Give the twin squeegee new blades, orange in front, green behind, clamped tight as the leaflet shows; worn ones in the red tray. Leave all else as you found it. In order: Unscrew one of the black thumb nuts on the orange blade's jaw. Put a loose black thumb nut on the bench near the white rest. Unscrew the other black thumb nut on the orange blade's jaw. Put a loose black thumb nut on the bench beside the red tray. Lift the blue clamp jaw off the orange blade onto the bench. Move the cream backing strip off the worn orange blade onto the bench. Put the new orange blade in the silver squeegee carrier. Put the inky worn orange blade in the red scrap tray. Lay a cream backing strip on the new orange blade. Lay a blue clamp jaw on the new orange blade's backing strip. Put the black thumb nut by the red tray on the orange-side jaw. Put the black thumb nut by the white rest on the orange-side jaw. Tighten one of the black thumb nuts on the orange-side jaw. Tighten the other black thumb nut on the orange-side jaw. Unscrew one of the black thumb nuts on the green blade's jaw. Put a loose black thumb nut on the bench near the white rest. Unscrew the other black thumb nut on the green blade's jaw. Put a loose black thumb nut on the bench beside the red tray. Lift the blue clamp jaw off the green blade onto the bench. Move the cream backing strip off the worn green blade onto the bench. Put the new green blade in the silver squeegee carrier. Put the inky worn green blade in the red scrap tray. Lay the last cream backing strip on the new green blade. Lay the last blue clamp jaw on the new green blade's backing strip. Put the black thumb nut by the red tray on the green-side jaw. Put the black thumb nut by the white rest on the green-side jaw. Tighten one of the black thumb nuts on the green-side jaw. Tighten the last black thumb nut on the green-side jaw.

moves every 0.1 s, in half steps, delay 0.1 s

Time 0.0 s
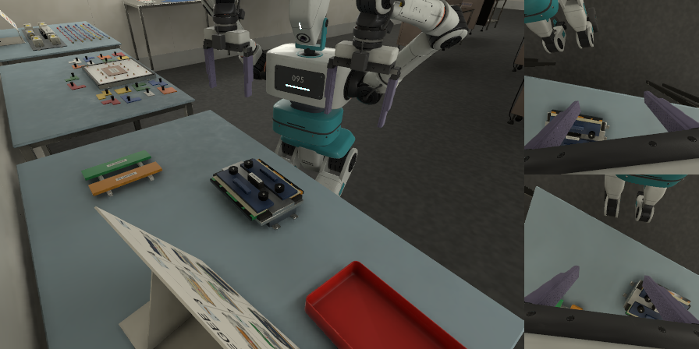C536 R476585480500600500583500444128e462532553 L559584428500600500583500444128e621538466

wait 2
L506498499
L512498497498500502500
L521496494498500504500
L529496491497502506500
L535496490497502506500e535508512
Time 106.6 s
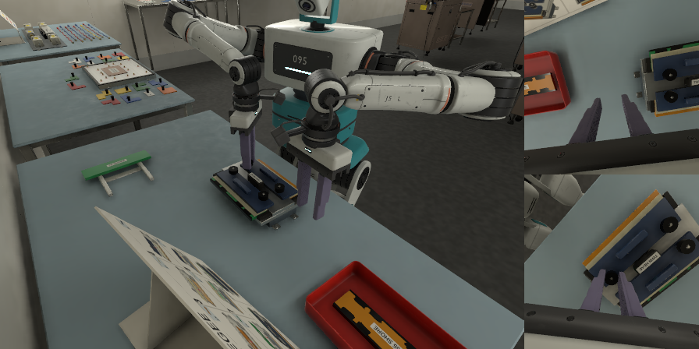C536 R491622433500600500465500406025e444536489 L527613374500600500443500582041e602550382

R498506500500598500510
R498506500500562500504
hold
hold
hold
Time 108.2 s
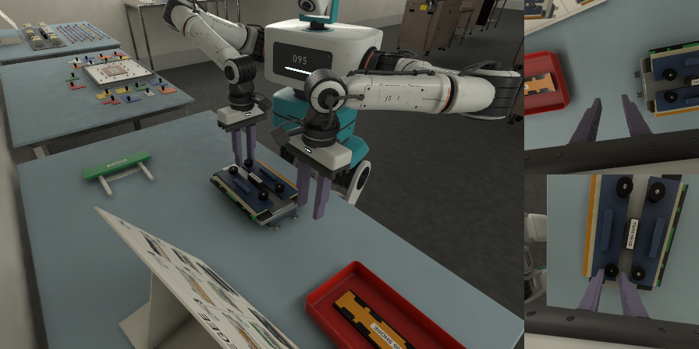C536 R489623434501600500420501440030e445532490 L527613374500600500443500582041e602550382

R519500494
R490500533
R466500550
R468500537
R481500504
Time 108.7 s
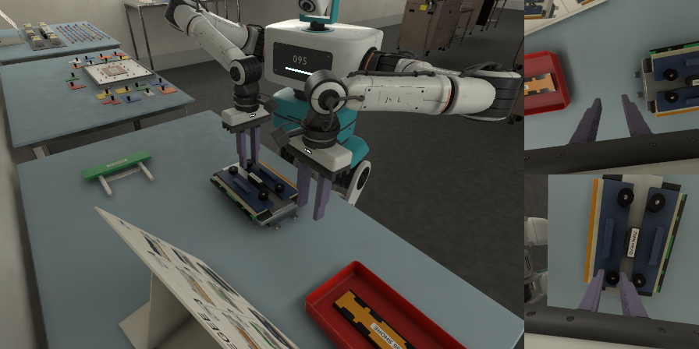C536 R490623435500600499420499440030e445531491 L527613374500600500443500582041e602550382

R510502467
R534502450
R533500461
R517500494
R490500533
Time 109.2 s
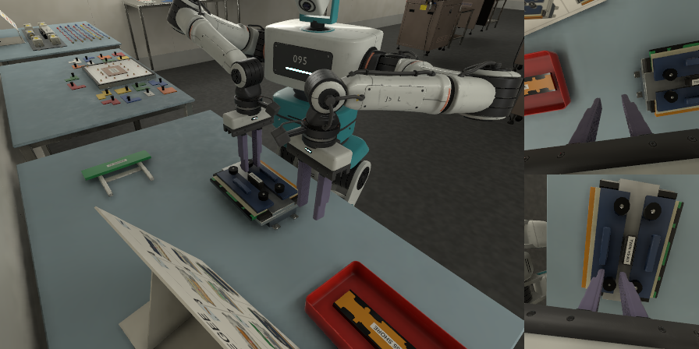C536 R493623429500600500420501440029e449533486 L527613374500600500443500582041e602550382

R466500550
R466500536
R481500504
R510500467
R534500450e542502452
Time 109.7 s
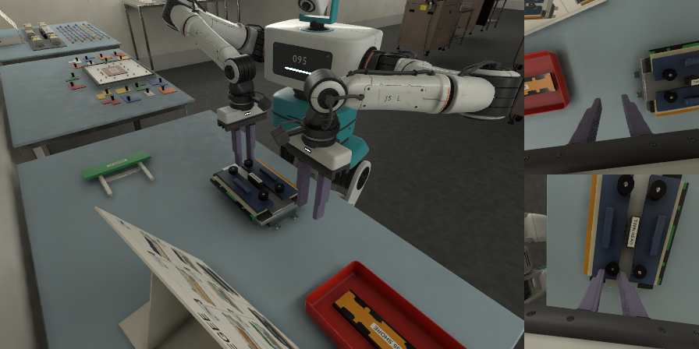C536 R488623436501600499420500440029e443532492 L527613374500600500443500582041e602550382

R535500462e536498464
R519500492
R490500531
R466500550
R467500539
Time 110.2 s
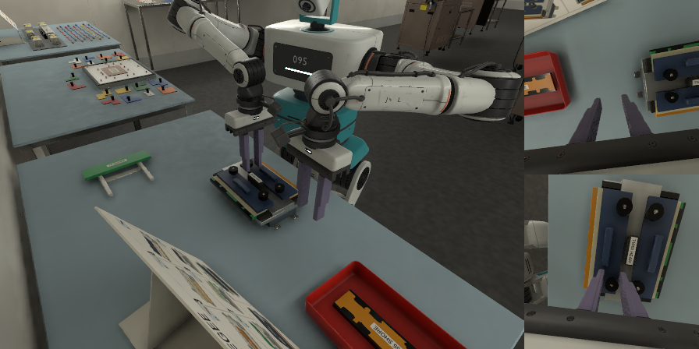C536 R493623432500600499420500440030e447532488 L527613374500600500443500582041e602550382

R481500506
R510500467
R534502450
R533500461
R517500494
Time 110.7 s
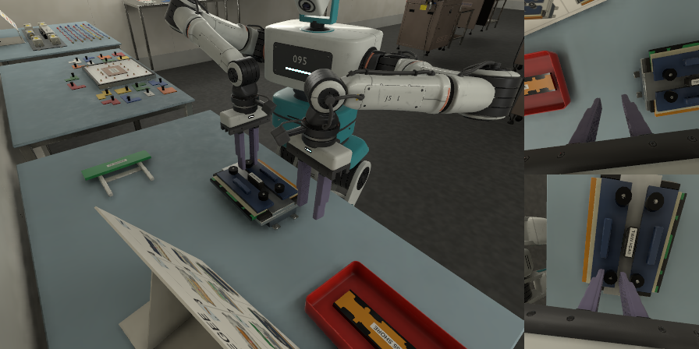C536 R492623431501600501420501440030e447533487 L527613374500600500443500582041e602550382

R490500533
R466500550
R468500537
R481500504502500500500
R510500467e521500474
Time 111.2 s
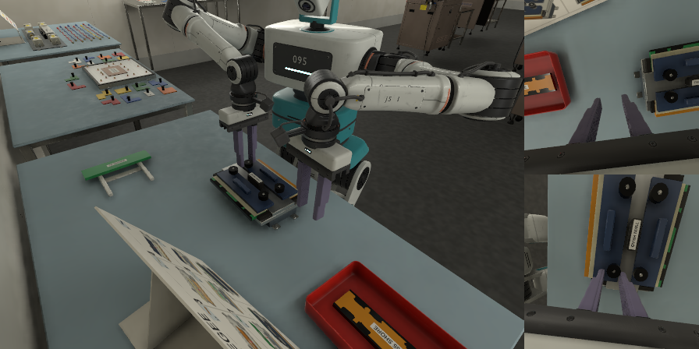C536 R489623436500600499420500440029e443532492 L527613374500600500443500582041e602550382

R534502448
R533502461
R519500494
R490500533
R466500550
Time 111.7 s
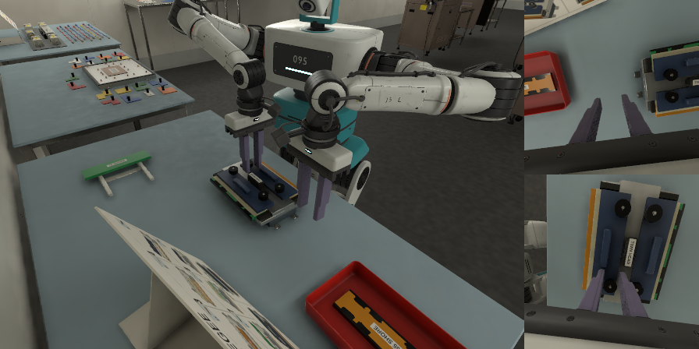C536 R494623430500600500420500440029e449533486 L527613374500600500443500582041e602550382

R468500537
R481500504
R510500467
R534502450
R533500461
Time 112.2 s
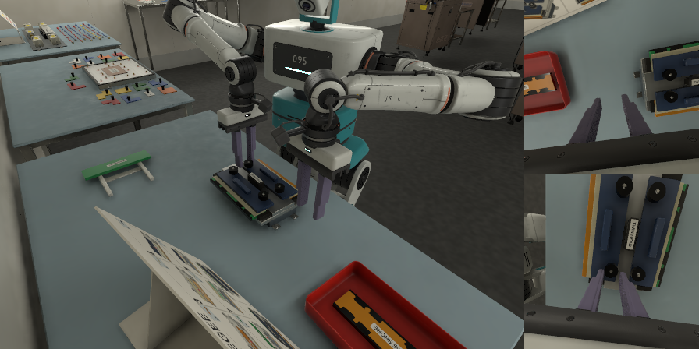C536 R489623434500600501420501440030e445533490 L527613374500600500443500582041e602550382

R517500494
R490500533
R466500550e469482547
R468500537e476490535
R483500504
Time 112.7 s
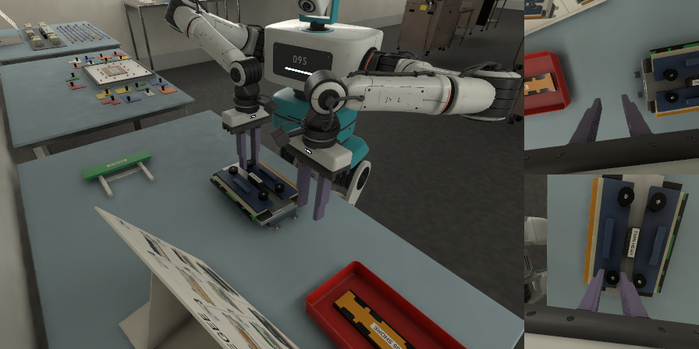C536 R490623435500600499420499440030e445531491 L527613374500600500443500582041e602550382

R510500467
R534500450
R533500461
R517500494
R490500533
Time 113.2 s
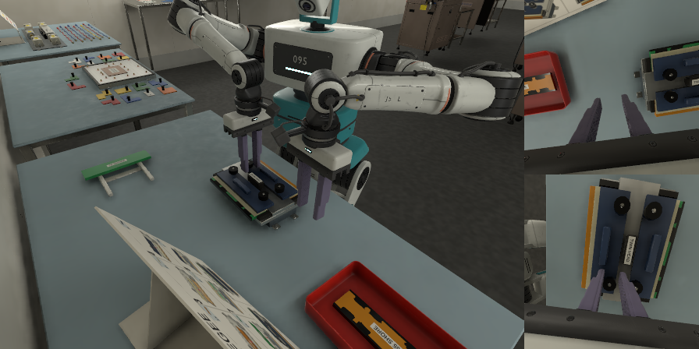C536 R493623429500600501420500440029e449533486 L527613374500600500443500582041e602550382

R466500550
R466500536
R481500506
R510500467
R534500450
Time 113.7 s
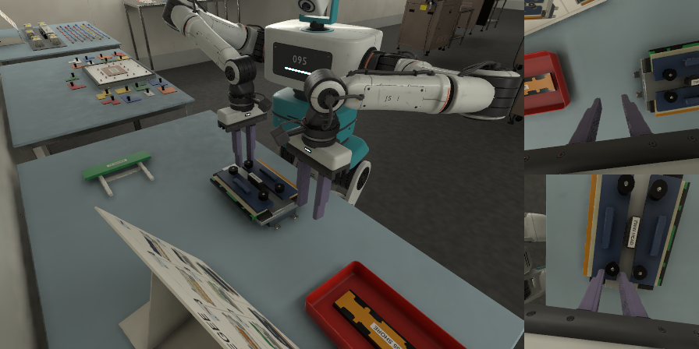C536 R488623436500600499420500440029e444532492 L527613374500600500443500582041e602550382

R535500458
R519500492
R490500531e487486523
R468500551
R469500545
